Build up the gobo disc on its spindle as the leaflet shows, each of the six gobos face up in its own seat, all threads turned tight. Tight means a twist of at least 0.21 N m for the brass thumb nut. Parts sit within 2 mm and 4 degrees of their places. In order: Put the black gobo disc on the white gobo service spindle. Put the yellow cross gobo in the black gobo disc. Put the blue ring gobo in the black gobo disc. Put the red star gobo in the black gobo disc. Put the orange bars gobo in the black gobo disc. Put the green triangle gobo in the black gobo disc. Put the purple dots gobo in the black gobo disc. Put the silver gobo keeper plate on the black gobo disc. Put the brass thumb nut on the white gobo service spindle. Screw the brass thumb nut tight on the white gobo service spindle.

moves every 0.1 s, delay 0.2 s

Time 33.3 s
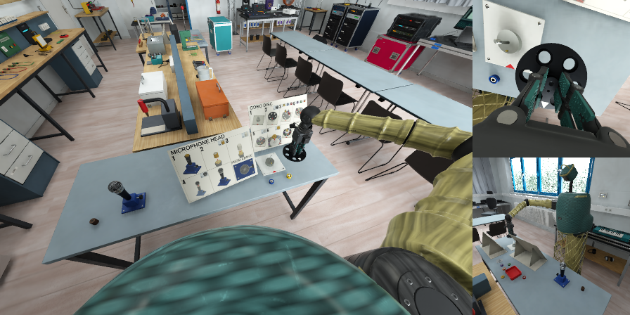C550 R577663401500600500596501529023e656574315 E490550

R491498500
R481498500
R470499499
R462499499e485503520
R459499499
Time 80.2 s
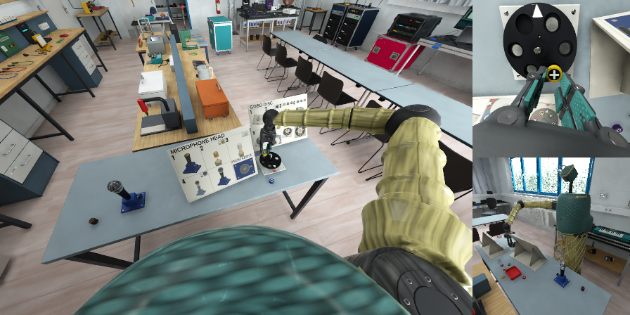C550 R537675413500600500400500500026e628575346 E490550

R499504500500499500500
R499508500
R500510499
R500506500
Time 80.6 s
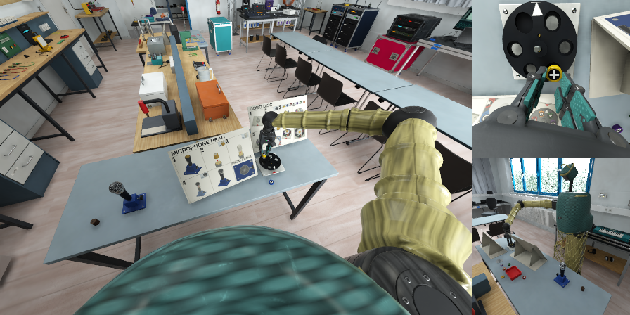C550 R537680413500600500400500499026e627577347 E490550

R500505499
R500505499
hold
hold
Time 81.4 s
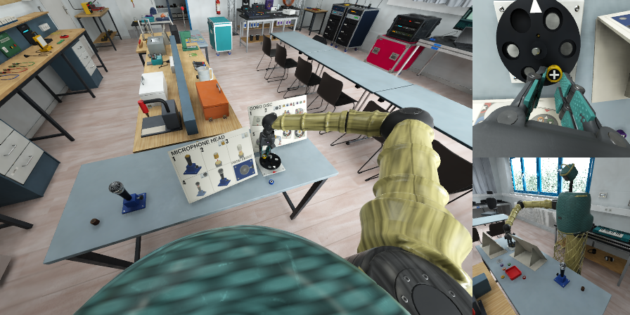C550 R537682413500600500400500499026e626578347 E490550

hold
R500500500501500500510
R500500500501500500506
hold
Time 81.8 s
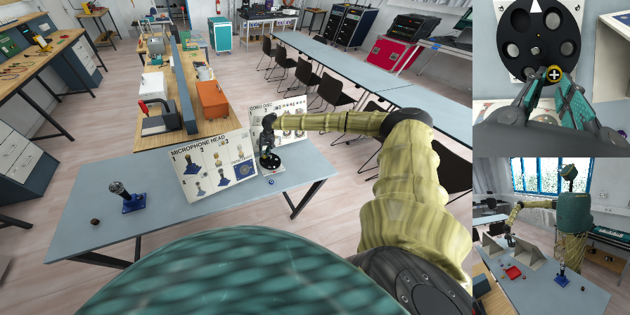C550 R537682413500600500400500499037e626578347 E490550

R499500500
R500496500
R500488499500498500500
R502483499500495500505
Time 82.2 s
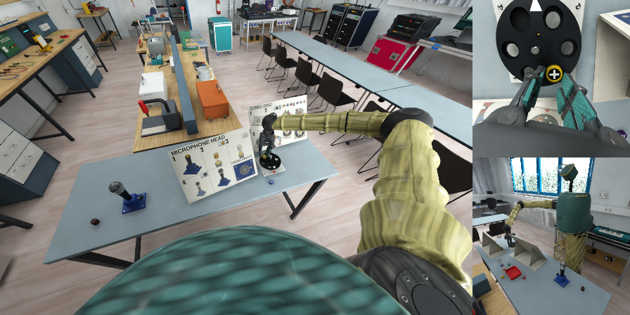C550 R537681413500600500400500498033e627578347 E490550

R504483497500491500500
R509486491500489499511
R515489483499489499500
R516492471499491500508e524499479
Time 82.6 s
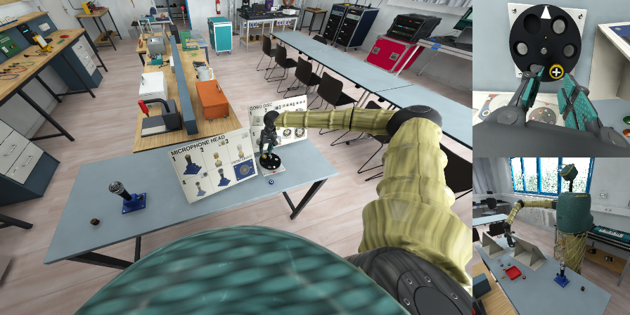C550 R540675410500600500401500485047e630574344 E490550

R513494459500495500500
R508497451500497500500
R501501448500497500500
R496505449499496500500
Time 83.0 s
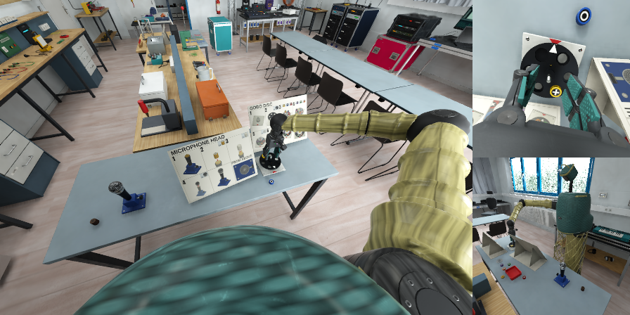C550 R545672392500600501403500477055e640573335 E490550

R496506453499496500500e512505486
R496505463499497500500e510506489
R497504473499498500500
R497502485
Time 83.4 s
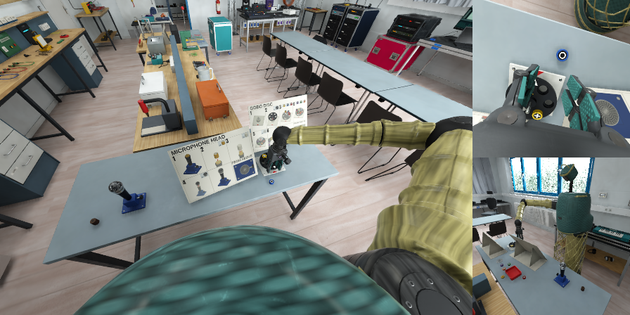C550 R543674374500600501404500472055e646574328 E490550

R498501494499499500500
hold
hold
hold
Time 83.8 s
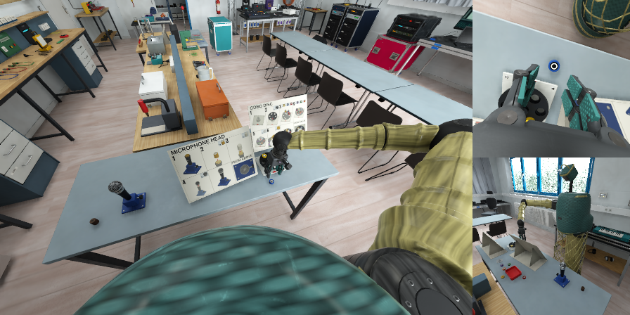C550 R543674372500600500404500471055e647574327 E490550

hold
hold
R498508499500500500491
R498518499500500500485
R498527500
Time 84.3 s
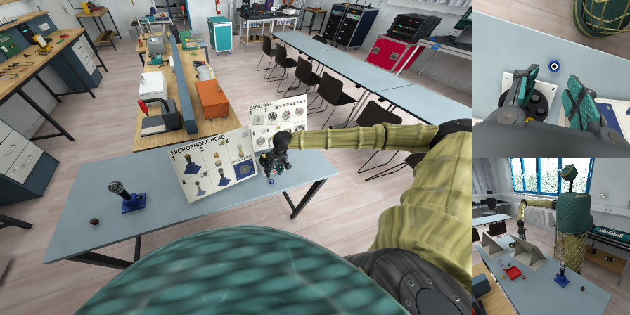C550 R543675372500600500404500471055e647574328 E490550

R498529501
R499524500
R500517499
R500508499
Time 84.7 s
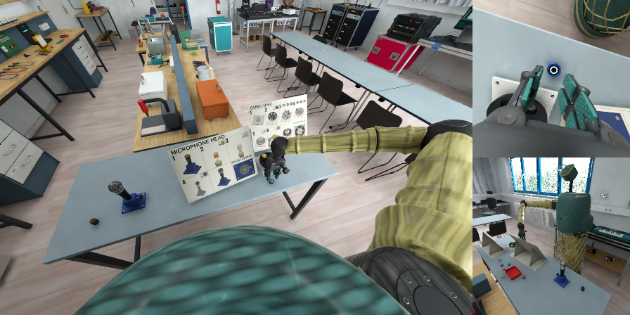C550 R542686372500600499404500471040e644578331 E490550

Re500504499
R499499500
hold
hold
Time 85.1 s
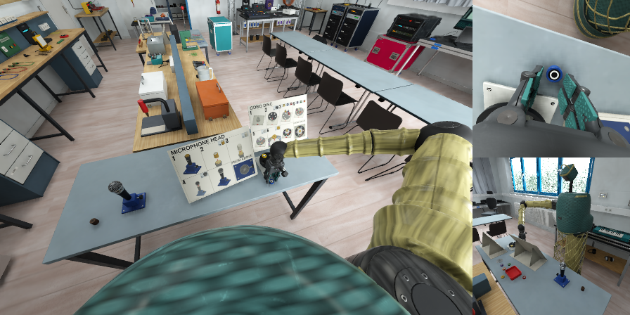C550 R543690372500600500404500471040e643580331 E490550

hold
hold
hold
R501500500
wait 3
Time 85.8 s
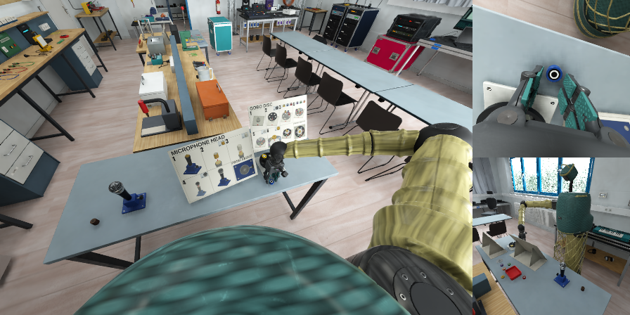C550 R543690372500600500404500471040e644580331 E490550

R499499499500500500460
hold
R500500500
hold
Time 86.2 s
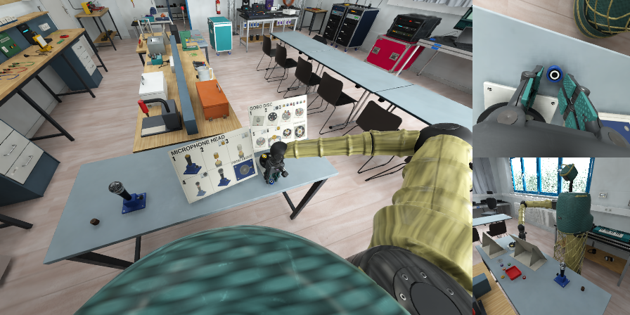C550 R543690371500600500404500471027e644580331 E490550

hold
R499500500
R499495500500501500500
R499487500500503500500
R501477504500506500500
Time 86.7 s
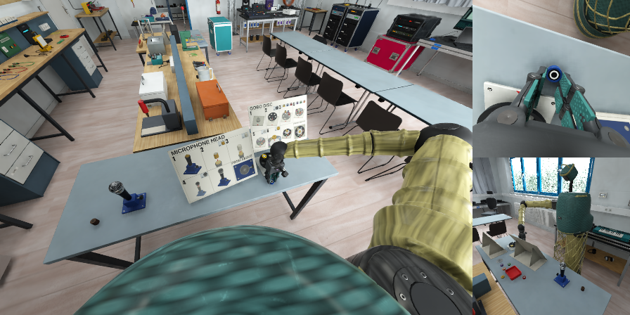C550 R543690372500600500404499471026e644580331 E490550

R503469512500511499500
R505467524500513499500e502491498
R504469537500512500500
R506474546500511500500
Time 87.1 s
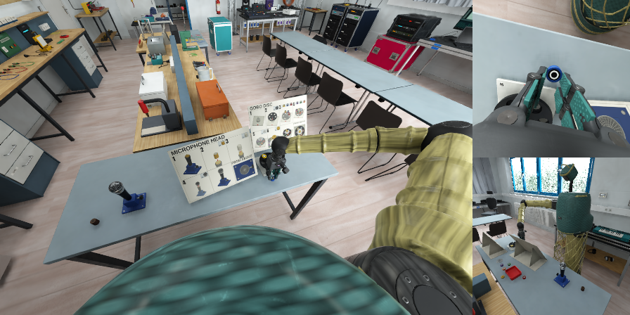C550 R544677377500600500401500485026e645576329 E490550

R506476550500510500500
R506481550500510500500
R506487550501510500500e487498514
R506497544501510499500
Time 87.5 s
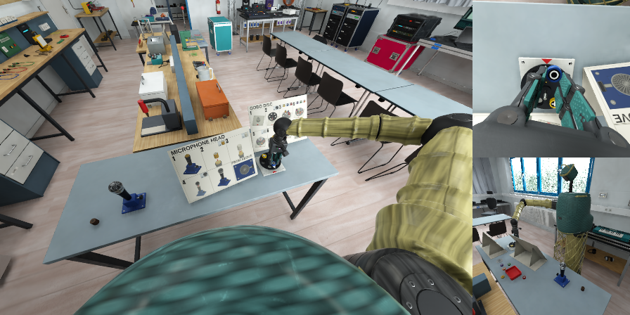C550 R547668395499600499400499499026e641571334 E490550

R504507536501509499500
R500514526501508500500
R498517516501507500500
R499516508501506500500
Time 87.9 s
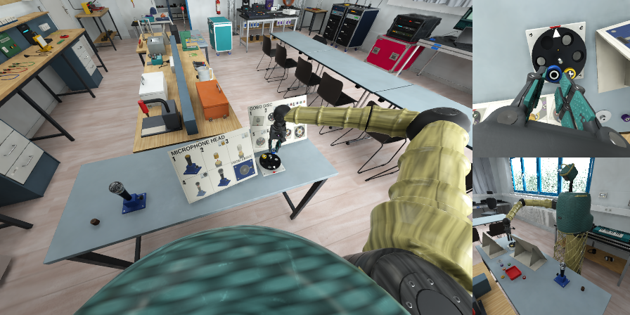C550 R549670414500600499401500515026e635573340 E490550

R499514503501504500500
R499511501
R499510499500501500500
R500507499
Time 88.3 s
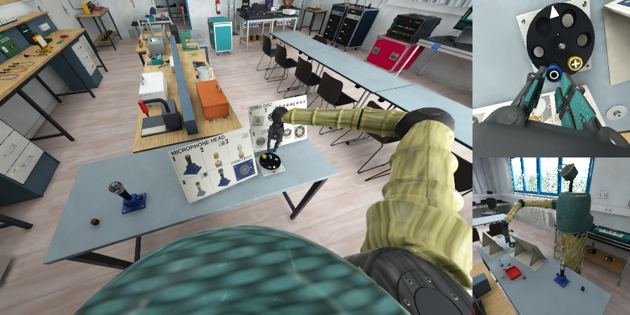C550 R548676417500600500402500521026e633575342 E490550

R500503499
hold
hold
hold
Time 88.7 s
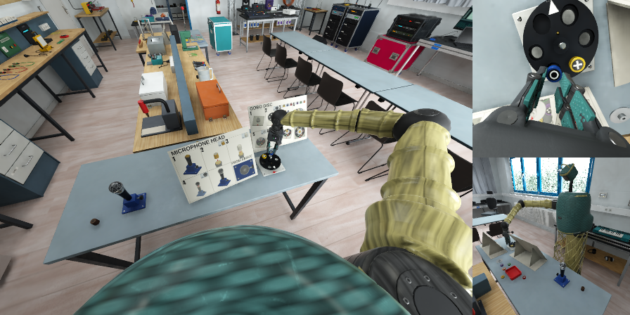C550 R548678417500600500402500521026e632576342 E490550

hold
R500504499
R501507498
R500508498
R500506499
R499505500
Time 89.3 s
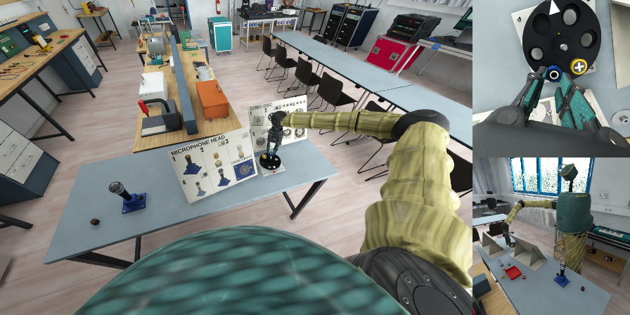C550 R549681416500600500402500521026e632577342 E490550

R499504500
hold
hold
R500500500
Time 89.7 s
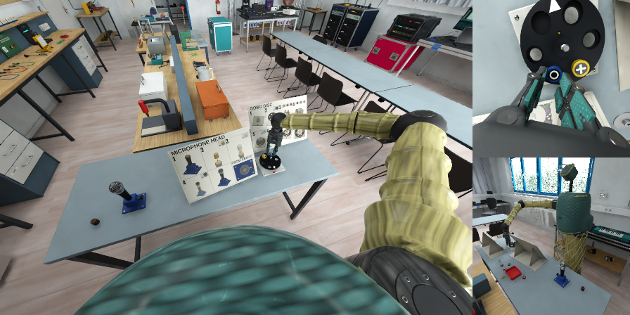C550 R549682416500600500402500521026e632578343 E490550

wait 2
R499500500500500499510
R499500500500500499506
R500500500
hold
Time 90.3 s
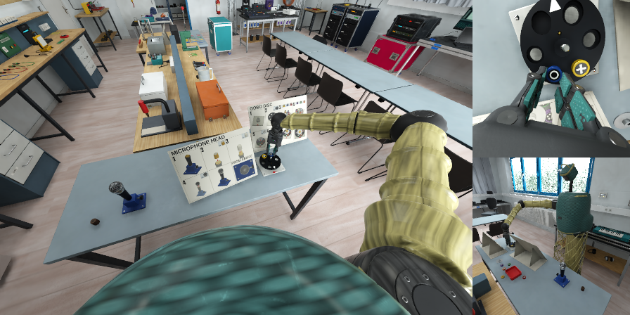C550 R549682416500600500402500521033e631577343 E490550

R499495499e502502498
R498486500500499500500
R493478503500498500512
R484472509500496500500
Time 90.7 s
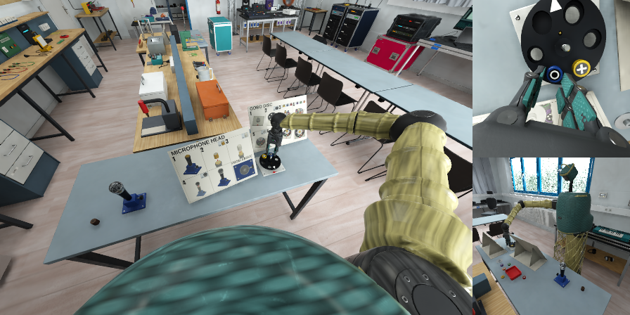C550 R549681416500600500402500521033e632578342 E490550

R474470514500495500521
R467470519500495500500
R463470521500495500500
R462470521500494500500
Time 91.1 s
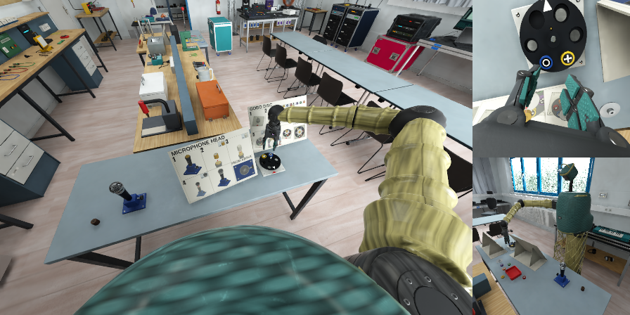C550 R541670421500600500401500515055e626573348 E490550

R461471519500493500500e468492521
R459471518500493500500e467492520
R456476515500492500500e466493519
R451479512501491500500e462493520
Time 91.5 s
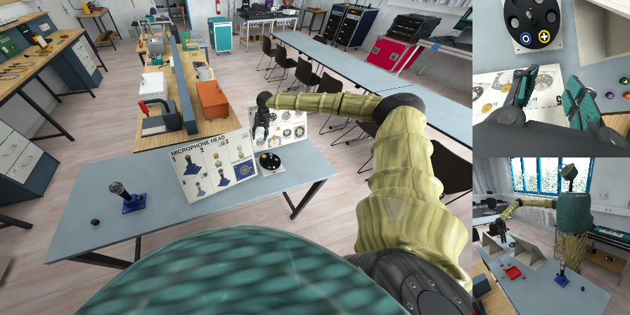C550 R524656430500600499400500506055e612568356 E490550

R450489507501491500500e461497519
R449496503500492500500e461499517
R449505499500492500500e462504515
R451513496501494500500e464507513
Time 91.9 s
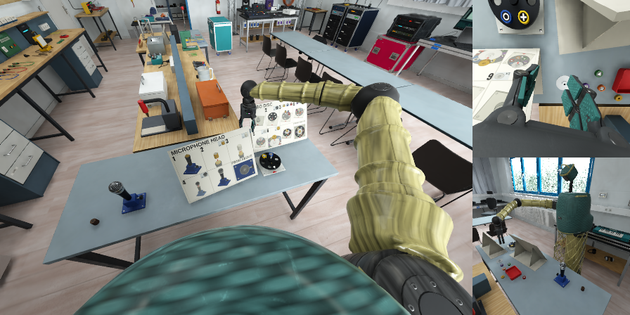C550 R504649434500600500400500493055e596566365 E490550

R452519493501495500500e464512512
R453522491501495500500
R454524491500496500500
R454524491500496501500
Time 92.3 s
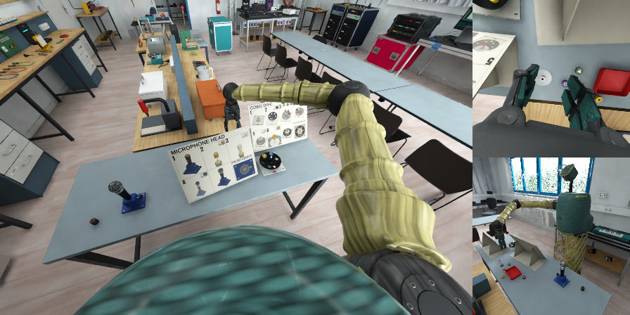C550 R480656432501600500401501483055e579570370 E490550

R456524490501495501500
R461521490501495500500
R467516492500496500500
R477512494
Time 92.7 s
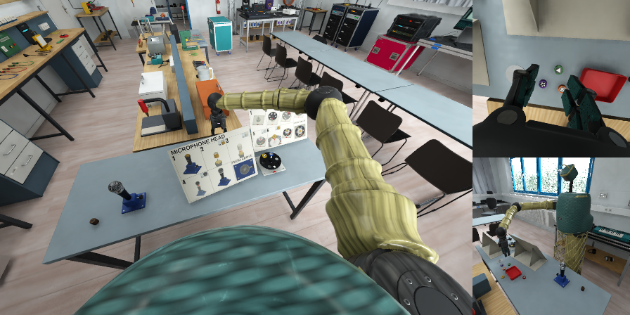C550 R463665428500600500403500477055e563575373 E490550

R487507497501499501500
hold
hold
R500499500500500500500
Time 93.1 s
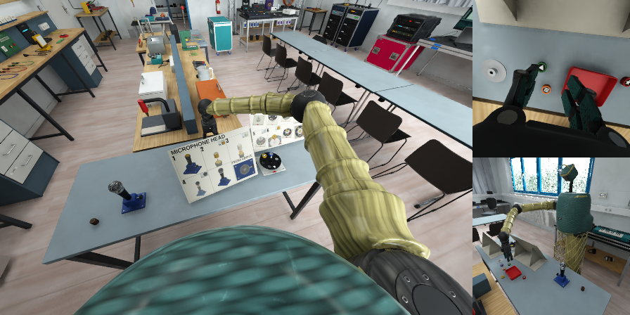C550 R455669426500600500403500474055e558578374 E490550

R499500500
B500500504
B500500518
R499500499 B500500536
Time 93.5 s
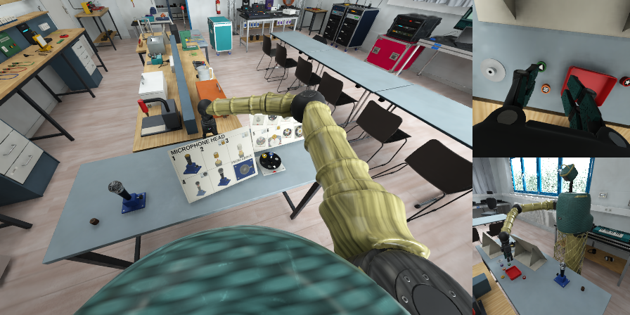C550 R455669426500600500403500474055e557578374 E490550

R496500499 B500500551
B500500558
B500500557
B500500550
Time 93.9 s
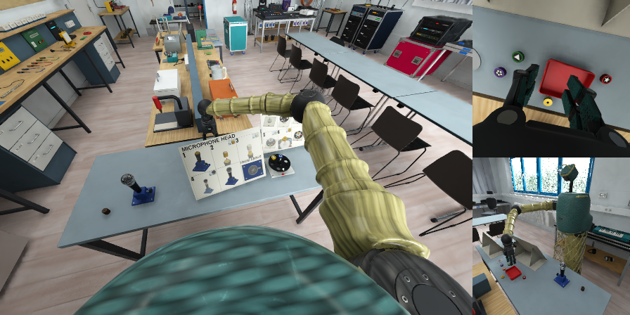C550 R454669426500600500403500474055e554578375 E490550

B500500536
B500500518
R502500500
R503499500
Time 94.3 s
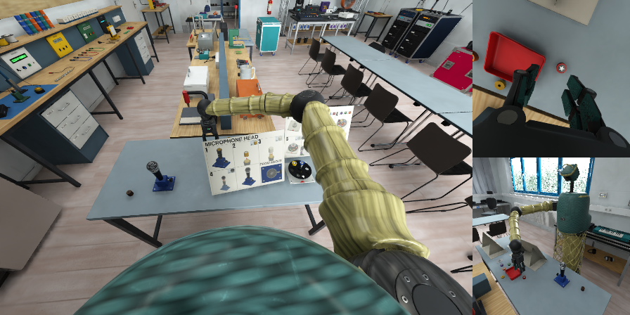C550 R454669426500600500403500474055e558578374 E490550

hold
hold
hold
hold
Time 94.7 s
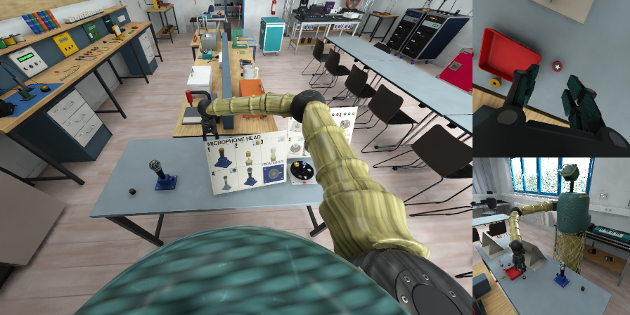C550 R455669426500600500403500474055e557578374 E490550

hold
R499503500500502500500
R498506499500504500500
R497508499500506500500
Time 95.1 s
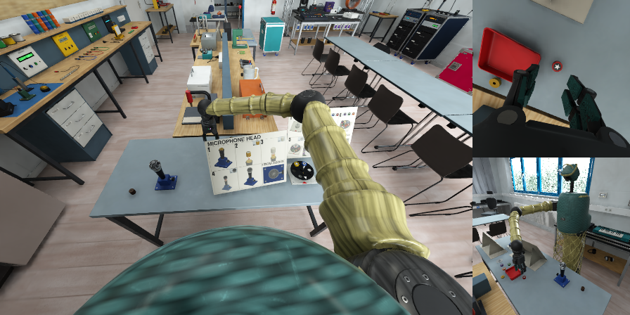C550 R454669427500600500403500475055e557578374 E490550

R497509499500507500500
R497509499500507500500
R498506499500505500500
hold
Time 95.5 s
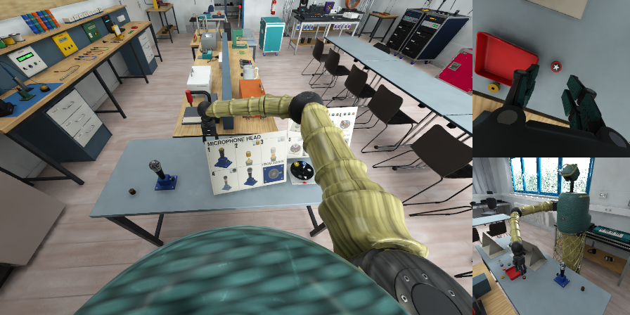C550 R453674426500600500401500485055e556580374 E490550

R500500500
hold
hold
hold
hold
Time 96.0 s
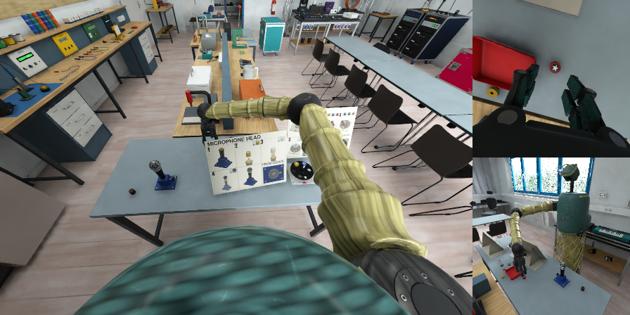C550 R453674426500600500401500486055e555580374 E490550

hold
R499500500
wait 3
R499502500500502500496
R499507500500505500487
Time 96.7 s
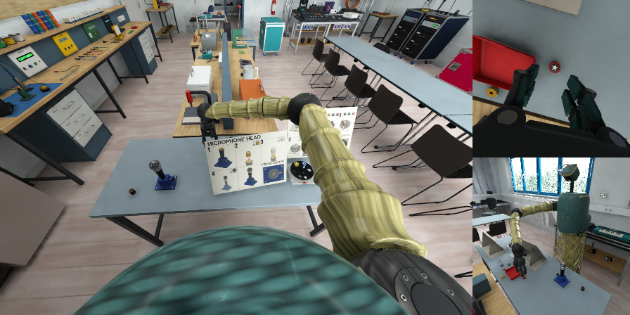C550 R453674426500600500401500486055e555580374 E490550

R498515501500508500500
R498521501500509500500
R499525501500507500500
R499525500
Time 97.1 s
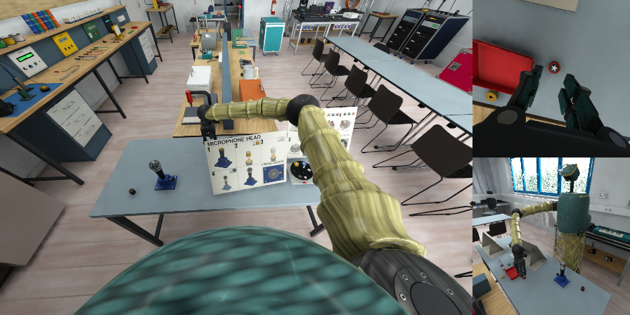C550 R452680427500600500400500497042e553584374 E490550

R499519499501501500500
R500512499
R500506500
hold
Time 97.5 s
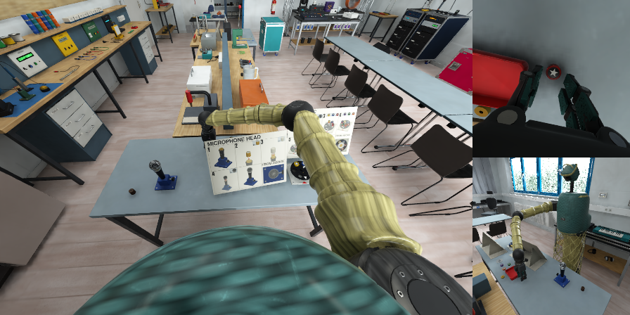C550 R452689427500600500400500500042e551588373 E490550

hold
hold
R500499500500500500460
R500499500500500500460
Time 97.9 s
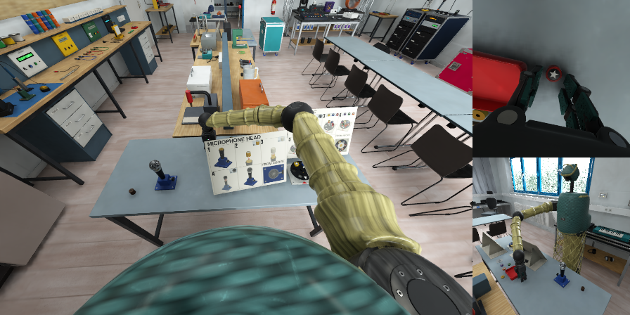C550 R452689427500600500400500500042e551588373 E490550

R500500500500500500463
hold
R500495500
R501485500
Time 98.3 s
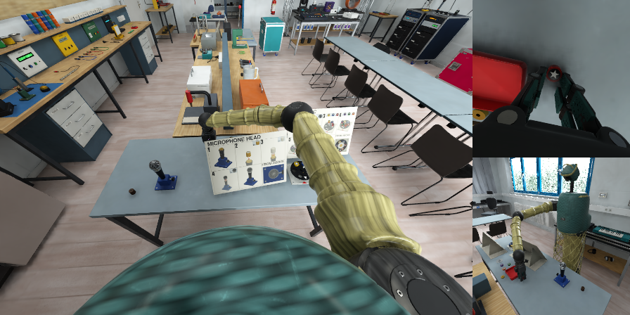C550 R452689427500600500400500500026e551588373 E490550

R507474500
R517467499500501500500
R530465500499503500500
R541469500499506500500
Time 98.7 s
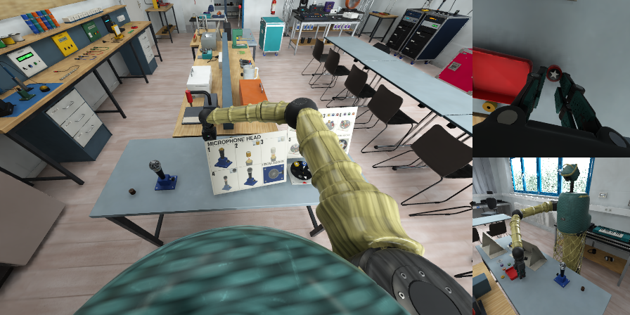C550 R456680427500600501400500500026e557582374 E490550

R547476500499508500500e545485494
R550481500499509500500e548489491
R551483501499510500500e546489490
R553484501499510499500e546489487
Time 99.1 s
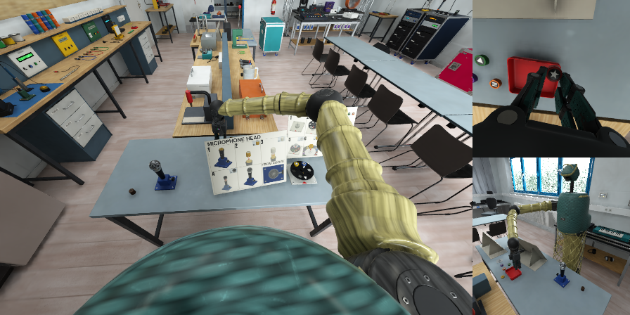C550 R475668427499600501401499511026e576575371 E490550

R554484500499510499500
R554485500499510500500
R553486500500511500500
R552486501500511500500
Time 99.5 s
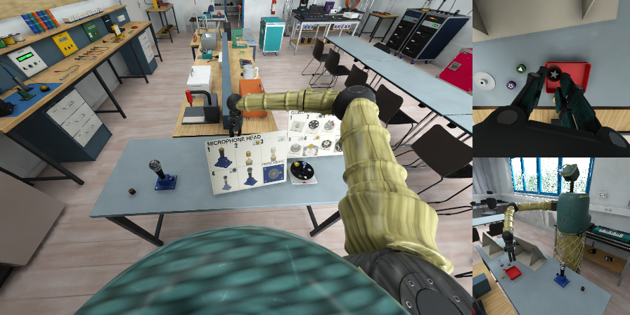C550 R498661427500600500403500526026e596570365 E490550

R552486501499510499500
R552485500499510499500e538495479
R552484500500510500500
R553485499500510500500
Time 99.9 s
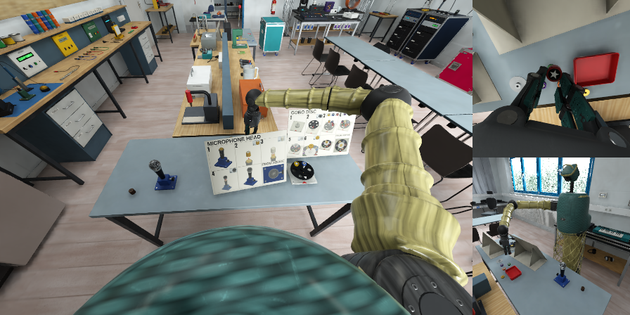C550 R524655427500600500410500543026e613567356 E490550

R552486498499510499500
R551486497499511499500
R551488494500512500500
R552491490500514500500e534500470
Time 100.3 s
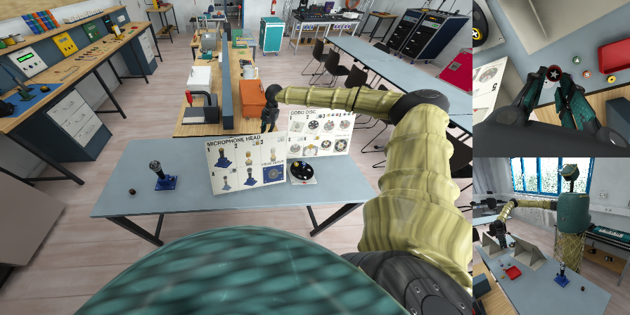C550 R544649427500600500416500555026e628564345 E490550

R550495485500515500500e533503469
R547500480499517500500e531504469
R543503476499519499500e531503466
R538508472499519499500
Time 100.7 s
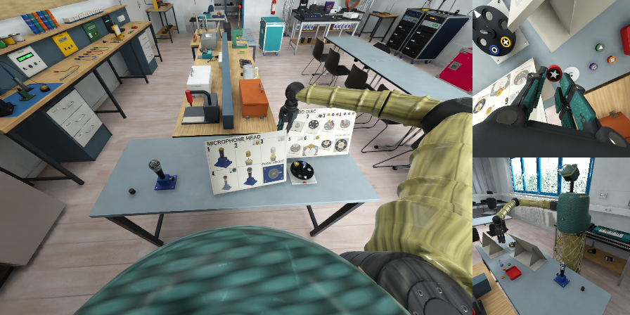C550 R568647419499600500434499575026e643564331 E490550

R534510471500518500500
R532512471500518500500
R530515469499519500500
R528516469499519500500
